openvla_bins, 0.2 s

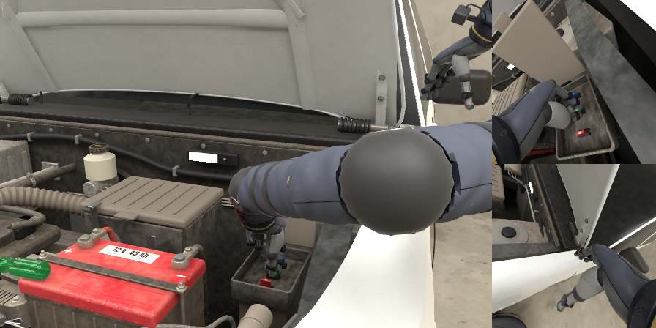R 422 -137 953, 0 95 31, -40 -28 87, 96, tips 15 -12 123, 21 106 124, 4 106 125, -13 107 122, -28 104 102. L 49 193 838, 1 95 32, -22 31 -92, 0, tips 17 -38 124, 25 -51 126, 6 -53 123, -10 -43 56, -22 -42 51. Camera 1267, -1 -95 -31

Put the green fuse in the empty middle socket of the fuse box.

128 128 128 128 128 128 255 128 128 128 128 128 128 128 128 128 128 128 128 128 128 128 128 128 128 128 128 128 0 128 128 128 128 128 128 128 128 128 128 128 128 128 128 128
